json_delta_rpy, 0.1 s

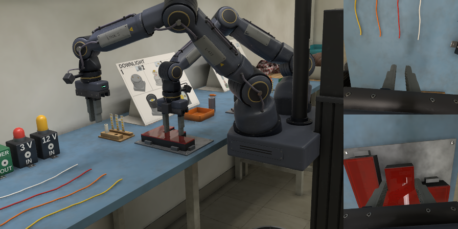R 357 233 46, 0 0 -100, -100 0 0, 57. L 436 529 162, -1 0 -100, 100 -1 -1, 18. Base. Camera -488 1276 486, 61 -75 -27, -78 -62 -6

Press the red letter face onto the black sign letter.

{"right": {"position": {"x": 0.0, "y": 0.1, "z": 1.1}, "grip": 0.65}}
